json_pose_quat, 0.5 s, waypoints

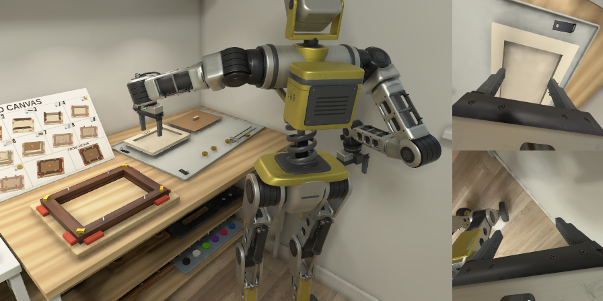R 113 -307 -16, -1 -20 -98, 11 -97 20, 110. L 447 474 82, 0 0 -100, 73 69 0, 88. Base. Camera -822 446 637, 86 -21 -46, -22 -98 4
{"right": {"position": [0.113, -0.307, -0.016], "rotation": [0.100, 0.993, 0.053, -0.013], "gripper": 0.110}, "left": {"position": [0.447, 0.474, 0.082], "rotation": [0.000, 0.396, 0.918, -0.002], "gripper": 0.088}, "base": [0.000, 0.000, 0.000]}

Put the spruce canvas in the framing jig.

{"left": {"position": [0.476, 0.445, 0.048], "rotation": [-0.001, 0.399, 0.917, 0.002]}}
